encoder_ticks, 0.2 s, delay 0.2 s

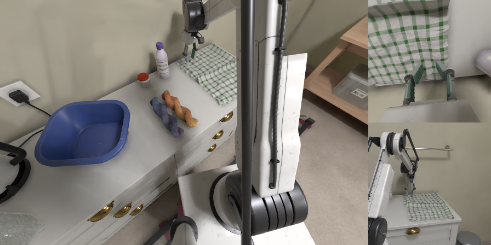R joints 0 41 122 0 90 -28, 775 -5 873, 0 0 -100, -47 88 0, 35. Torso joints 225. Camera 46 186 1386, 51 -11 -86, -21 -98 0
2052,2514,3432,2048,3071,1728,35,225

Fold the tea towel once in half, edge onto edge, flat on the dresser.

2054,2513,3435,2057,3058,1741,35,225
